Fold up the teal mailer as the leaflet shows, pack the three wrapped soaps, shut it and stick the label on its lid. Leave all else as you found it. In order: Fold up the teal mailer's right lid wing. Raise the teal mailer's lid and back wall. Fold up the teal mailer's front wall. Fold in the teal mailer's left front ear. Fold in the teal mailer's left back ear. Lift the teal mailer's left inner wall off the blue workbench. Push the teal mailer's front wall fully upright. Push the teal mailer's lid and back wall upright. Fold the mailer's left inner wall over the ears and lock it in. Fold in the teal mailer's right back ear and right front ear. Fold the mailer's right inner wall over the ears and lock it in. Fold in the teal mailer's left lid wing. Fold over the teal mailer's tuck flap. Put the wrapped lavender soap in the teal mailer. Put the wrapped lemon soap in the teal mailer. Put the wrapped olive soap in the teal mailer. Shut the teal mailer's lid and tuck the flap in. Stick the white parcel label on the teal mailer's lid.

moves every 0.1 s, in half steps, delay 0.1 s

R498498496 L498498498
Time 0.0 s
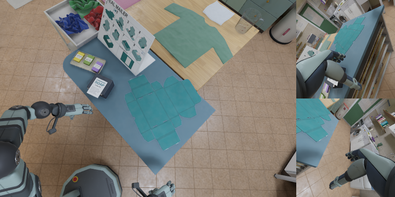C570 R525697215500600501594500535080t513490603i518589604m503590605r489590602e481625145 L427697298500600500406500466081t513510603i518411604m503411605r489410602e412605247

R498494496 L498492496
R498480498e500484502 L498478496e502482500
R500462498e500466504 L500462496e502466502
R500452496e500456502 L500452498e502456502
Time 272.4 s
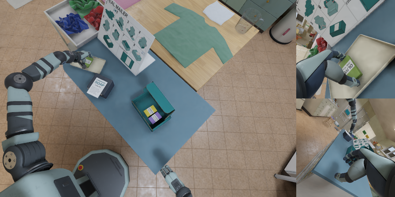C570 R533705227487597521447476581045t513511604i517569605m504568605r490569602e522621153 L412732400499600500462500408072t513503604i520418605m505418605r491466556e374652320

Lt500490501i500505501m500504500r500500498
Lt500485501i500508501m500506500
Lr500500497
Li500508501m500507500
Lr500500498
Li499508501r500500498
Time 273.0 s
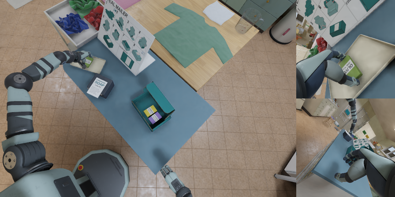C570 R533705227487597521447476581045t513511604i517569605m504568605r490569602e522621153 L412732400499600500462500408070t513501605i520419605m505419605r491466552e374652320

hold
L500486496t501487501r500500498
L498466494
L507446485500502500500r500499498
L528434466500508500500
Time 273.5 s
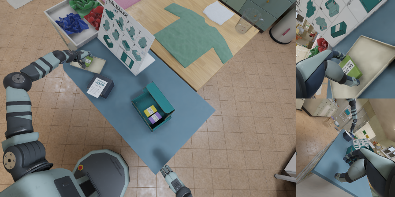C570 R533706227487597520447476581045t513511604i517569605m504568605r490569602e522621153 L412728400499600501462500408070t513501605i520419605m505419605r491466550e371650319

L550430446500514500500e471486488
L569432429500518500500r500499498
L578438416500518500500
L582446410500520500500
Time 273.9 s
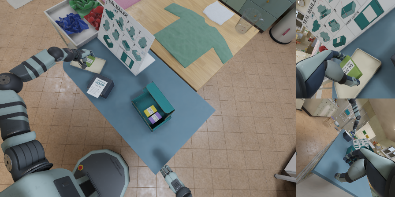C570 R533705227487597521447476581045t513511604i517569605m504568605r490569602e522621153 L423714388500600501452501412070t513501605i520419605m505419605r491465548e366647317

L584454408500520500500
L586462406500520500500
L585470402498518500500
L585478402498518500500
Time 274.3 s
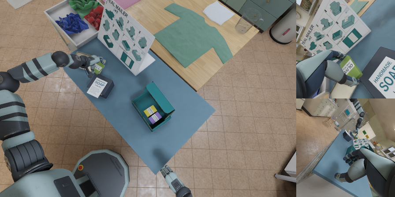C570 R533705227487597521447476581045t513511604i517569605m504568605r490569602e522621153 L442706369499600501440501420070t513501605i520419605m505419605r491464547e369642317

L588486404500518500500
L588494404500516498500
L588498404500516498500e573470505
L590502406500516500500
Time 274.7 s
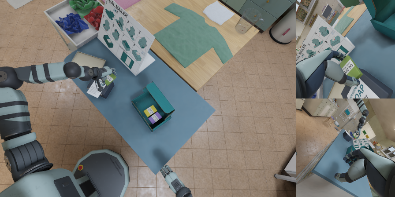C570 R533706227487597521447476581045t513511604i517569605m504568605r490569602e522621153 L461704349500600501431500428070t513501605i520419605m505419605r491464547e381634318

L590508408500516500500
L590512408500516498500
L584516412498514498500
L577518423498512500500
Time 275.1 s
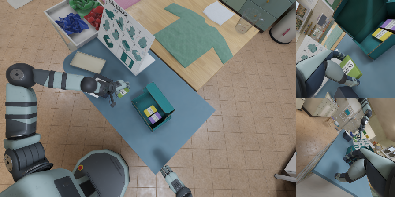C570 R533706226487597521447476581045t513511604i517569605m504568605r490569602e522621153 L483707327500600500422500437070t513501605i520419605m505419605r491464547e401628317

L572516433500510500500e587502484
L566516437500510500500
L551514450500508498500
L524508472
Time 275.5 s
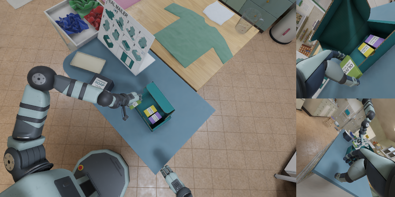C570 R533706226487597521447476581045t513511604i517569605m504568605r490569602e522621153 L496710315499600500418499443070t513501605i520419605m505419605r491464547e417628313

L503500492
hold
hold
hold
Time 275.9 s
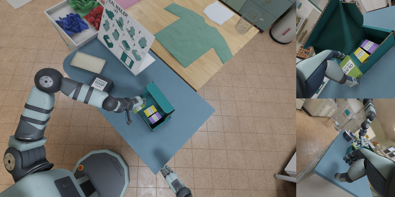C570 R533705226487597521446476581045t513511604i517569605m504568605r490569602e522621153 L498711313500600500418500443070t513501605i520419605m505419605r491464547e418628313

hold
L496500504
hold
hold
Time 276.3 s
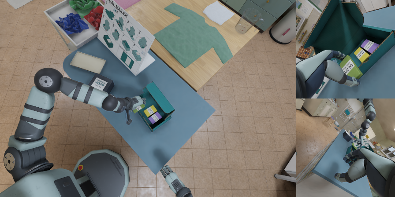C570 R533706226487597521447476581045t513511604i517569605m504568605r490569602e522621153 L498711314500600500418500443070t513501605i520419605m505419605r491464547e418629313

hold
hold
L525504518
L553510538
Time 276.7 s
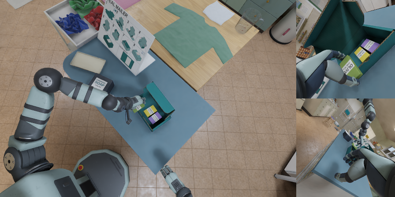C570 R533705226487597521447476581045t513511604i517569605m504568605r490569602e522621153 L500712315500600500418500443070t513501605i520419605m505419605r491464547e419629313

L559520544
L549530537
L528546522
L507560508
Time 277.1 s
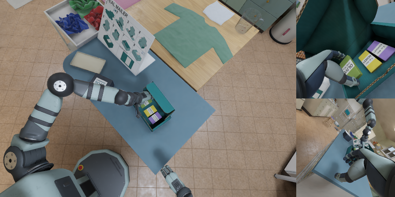C570 R534706226487597521447476581045t513511604i517569605m504568605r490569602e522621153 L510719323500600500418500443070t513501605i520419605m505419605r491464547e428635311

L496564500
L498558498
L500544496e514536501
L500530496
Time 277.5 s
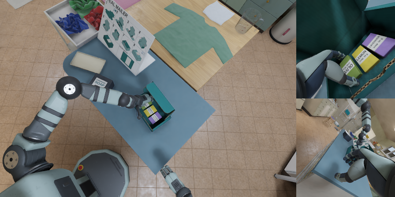C570 R533706226487597521447476581045t513511604i517569605m504568605r490569602e522621153 L510732322500600500418500443070t513501605i520419605m505419605r491464547e431643312

L498514498
hold
hold
L498498498
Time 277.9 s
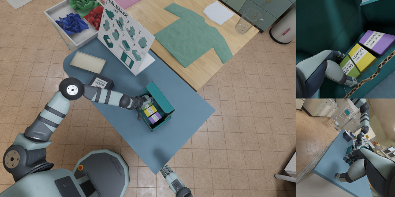C570 R533706226487597521447476581045t513511604i517569605m504568605r490569602e522621153 L510733322500600500418500443070t513501605i520419605m505419605r491464547e431644312

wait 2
Lt500494500i500504500m500503500
Lt499500500i500501500m500501500
Lt500501500i500499500m500499500
hold
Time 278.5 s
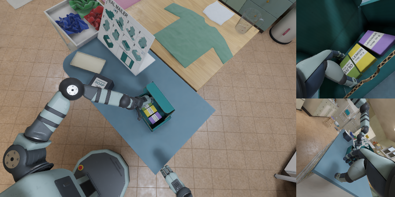C570 R533706226487597521447476581045t513511604i517569605m504568605r490569602e522621153 L510733322500600500418500443072t513503604i520419605m505419605r491464547e431644312

Lt500500501i500498500m500498500
hold
Lt500504499i500497500m500495500
Lt500505499i500497500r500501504
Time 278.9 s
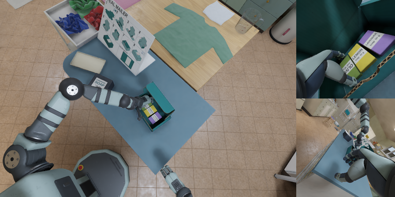C570 R533706226487597521447476581045t513511604i517569605m504568605r490569602e522621153 L510733322500600500418500443075t513504605i520416605m505417605r491464547e431644312

Li500497500
Li500498500r500501505
Lr500501505
hold
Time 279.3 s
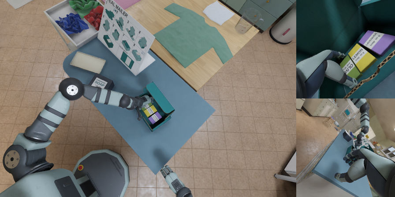C570 R533706226487597521447476581045t513511604i517569605m504568605r490569602e522621153 L510733322500600500418500443081t512509604i520412605m505413605r491466553e431644312

hold
Lr500500501
Lr500500501
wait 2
R501496512 L498462500t500494501i500503500m500503500
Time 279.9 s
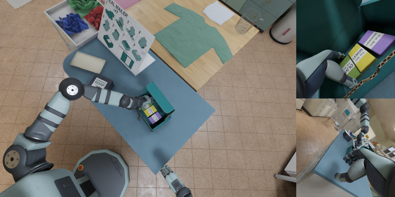C570 R533706227487597521447476581045t513511604i517569605m504568605r490569602e522621153 L510733322500600500418500443081t513509604i520413605m505413605r491466555e431644312

R506494524 L498428500t500490501i500507500m500507500
R508494530 L496412498t500488501i500509500m500510500
R508494530 L487420491t500489500i500508499m500511500
R508494530500498500500 L462438477t500490500i500508499m500511500
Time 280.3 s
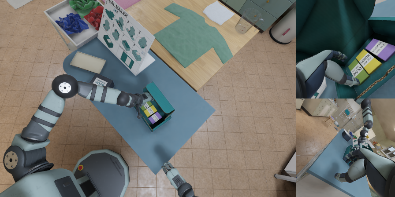C570 R535704233487597521446476581045t513511604i517569605m504568605r490569602e523623157 L509715321501600500418500443059t513496605i520424605m505424605r491466555e427634311

R508494530 L439456460t500497500i500504500m500505500e453468511
R506494530 L437454458500502502500t500496500i500505500m500505500e453470509
R506494530502500500500 L449438463t500498500i500501500m500501500
R508494530 L468420472498502502500t500493499i500503500m500503499r500500499
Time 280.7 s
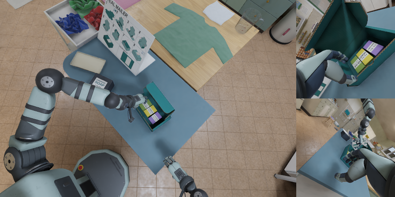C570 R537704239487597521446475580045t513511604i517569605m504568605r490569602e525624162 L498706314500600500417500444050t513491605i520429605m505429605r491466555e417626312

R510494527 L485406481496504504500t500500499m500502500r501500500
R510494527500500500500 L495402486496504506500t500499500r501500500
R510494529 L501406490498504504500t500502500i500502500r500500501
R508494530 L512418495498504504500
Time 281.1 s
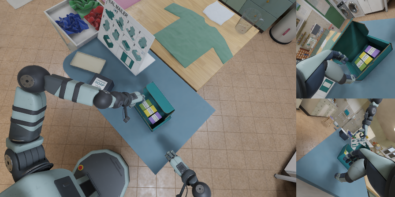C570 R539703245486597521446475580045t513511604i517569605m504568605r490569602e526627166 L497687311497600498416497446047t513490604i520430605m505431605r492466555e412616308

R508494530500498500500 L526432500496504504500
R508494530 L545450509496502506500
R510494529 L561466516496502506500
R510494529502500500500 L578482523496502506500
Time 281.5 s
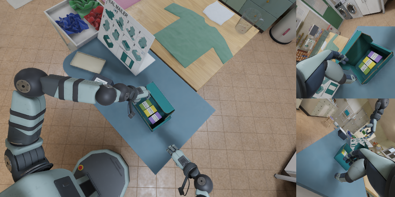C570 R541702252486597521445475580045t513511604i517569605m504568605r490569602e527630172 L506675313493600496415492448047t513490604i520431605m505431605r492466556e420612301

R508494528 L588492528496502506500
R506494526 L588498528
R506494524 L582500526498500502500
R503496518500500500500 L560496520498500502500
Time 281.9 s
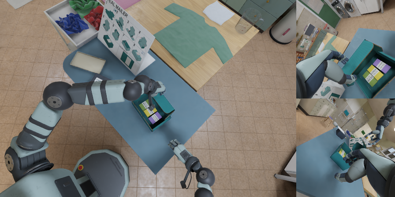C570 R543701258486597521445474579045t513511604i517569605m504568605r490569602e527632176 L524675318488599493415486450047t513490604i520431605m505431605r492466556e441619291

L527494508
Le511506489
R494496498
hold
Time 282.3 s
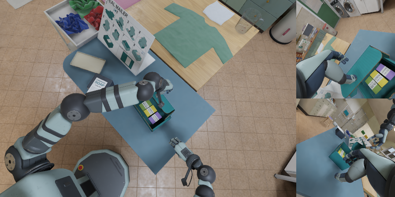C570 R544700259486597521445474579045t513511604i517569605m504568605r490569602e527633177 L528675319487599493415486450047t513490604i520431605m505431605r492466556e447621286

hold
hold
hold
R498498500 L496500498
